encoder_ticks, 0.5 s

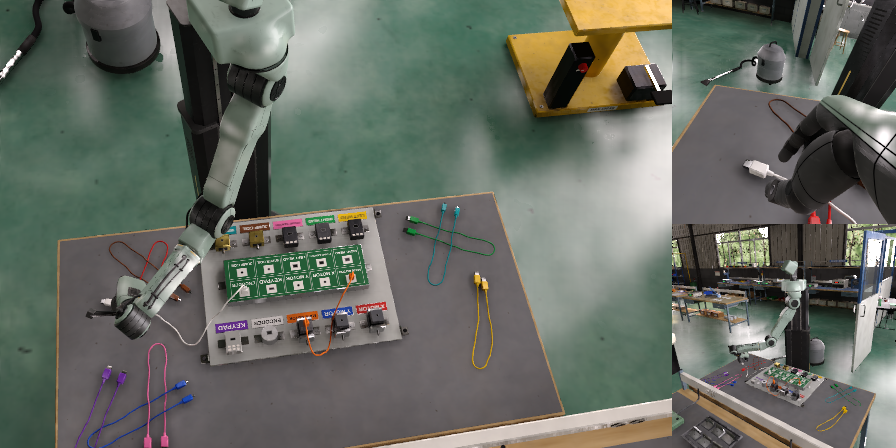R joints 63 28 63 -36 -114 156, 176 -512 862, -24 -32 -91, -79 62 -1, 15, tips 20 32 149, 21 81 150, 8 52 90, -14 48 80. Torso joints 729. Base. Camera 1072 -511 2754, -37 31 -87, 52 85 8
2760,2363,2759,1634,747,3820,15,20,32,149,21,81,150,8,52,90,-14,48,80,729,0,0,2048

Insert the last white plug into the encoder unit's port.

2771,2370,2727,1633,756,3853,15,20,33,149,20,80,151,8,52,90,-14,49,80,729,0,0,2048
